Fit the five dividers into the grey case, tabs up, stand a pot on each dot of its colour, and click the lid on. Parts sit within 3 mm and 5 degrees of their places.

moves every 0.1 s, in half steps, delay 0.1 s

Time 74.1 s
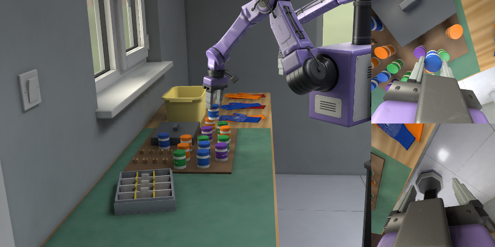C516 R610594755500600500582500557094e671507706 L521616702490599513575499567042e571511645

L434500354498476501500
L432500355500474500500
L433500357500474500500e477486444
L435502356500474500500
L435502356498474501500
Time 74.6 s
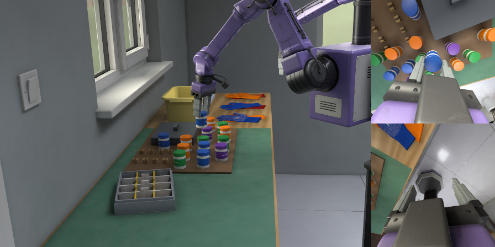C516 R610594755500600500582500557094e671507706 L508615674488599511563499578042e566506632

L435500356498474501500
L435500356498474501500
L432500355498474501500
L432502355497472499500
L432500355497472499500
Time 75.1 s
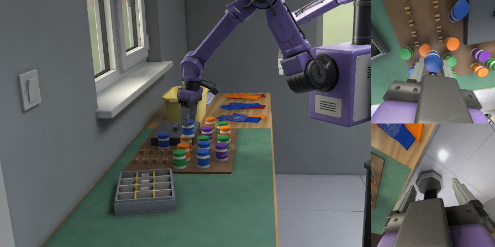C516 R610594755500600500582500557094e671507706 L494616645486599508547499588042e561505621

L435500356498472501500
L435500356498474501500e466516466
L435500356498474501500e463522483
L434500354498474501500e458526487
L432500355498474501500e454530487
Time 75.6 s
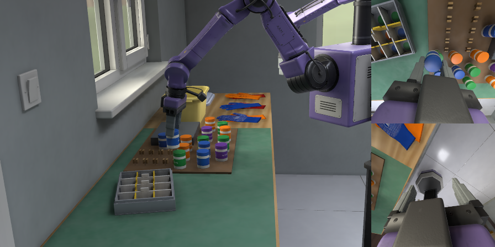C516 R610594755500600500582500557094e671507706 L481616617486599505531499595042e554507612

L433500357498474501500e450534475
L433500357498474501500e449538463
L435498356498476501500e446544462
L435500356498476501500e445552460
L435500356499478503500e444558454
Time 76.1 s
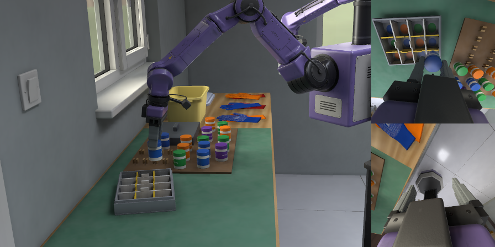C516 R610594755500600500582500557094e671507706 L467616590485599503514499599042e544514607

L433502357499478503500
L434506359499478503500
L437516361500478500500
L442526370498480501500
L453536398498484501500
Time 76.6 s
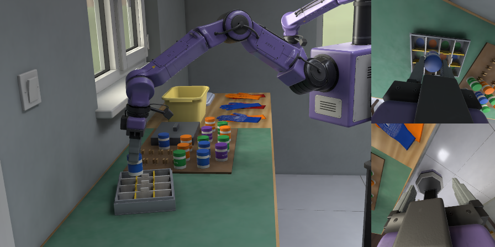C516 R610594755500600500582500557094e671507706 L454617563485599501500499600042e533527596

L470538433499488503500
L483528464
L493514486
hold
hold
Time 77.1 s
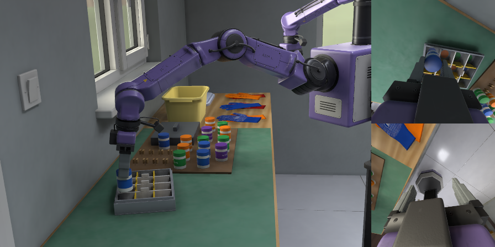C516 R610594755500600500582500557094e671507706 L449623551484599499493500600042e528540587

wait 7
L501500502
hold
hold
hold
L500508500
L500520500
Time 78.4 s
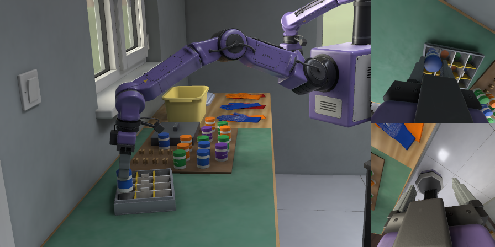C516 R610594755500600500582500557094e671507706 L449623552484599499493500600042e528540587

L500542500
L499560498
L499564498
L501560497
L500546500
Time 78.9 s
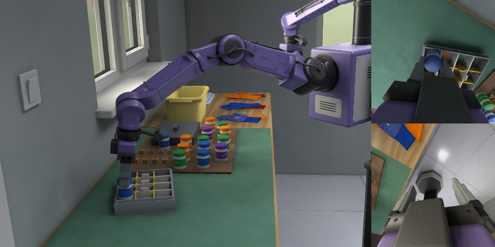C516 R610594755500600500582500557094e671507706 L449631551485599499493500600042e527544586

L502532499498500501510
L501518502500500500508
hold
L502504499500500500500
L502498499
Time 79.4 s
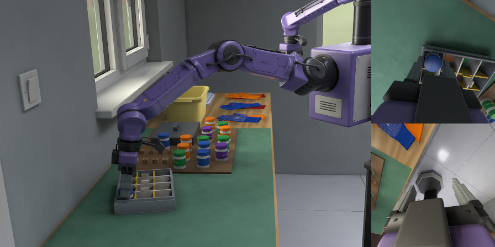C516 R610594755500600500582500557094e671507706 L449638551484599499493500600050e526547585

L502484499
L501464502
L505434515
L512416534499500498500
L524420568501502497500
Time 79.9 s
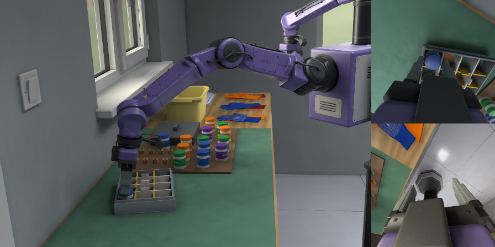C516 R610594755500600500582500557094e671507706 L449634552484599499493500600050e526545586

L538442602500502496504
L549466628500504496500
L552484639499504494500
L554494643501504493500
L555498645501504493500
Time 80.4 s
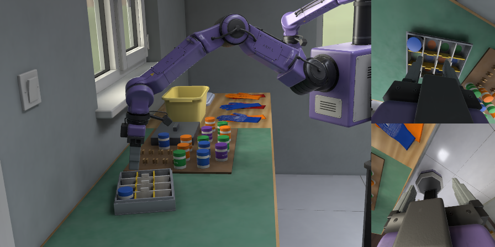C516 R610594755500600500582500557094e671507706 L456623570486599499495500600054e532529599

L555500646501504493500e532458589
L555500646501504493500e535466590
L555502646501504493500
L555502646501504493500
L555502646500504491500
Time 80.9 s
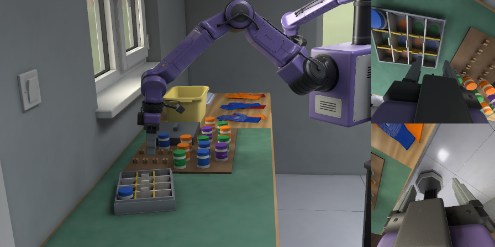C516 R610594755500600500582500557094e671507706 L466622597489599499497500600054e539520616

L555500646500504491500
L555502645500504491500
L555500645501504493500
L555502645501504493500
L555500645502504495500
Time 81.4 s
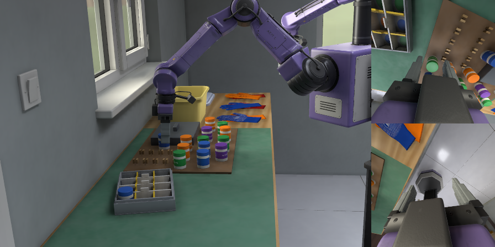C516 R610594755500600500582500557094e671507706 L477623625494600499499501600054e547517630

L555504645501504493500
L554506643501504493500
L551516642e531518565
L548524632502504495500e527524560
L539532603
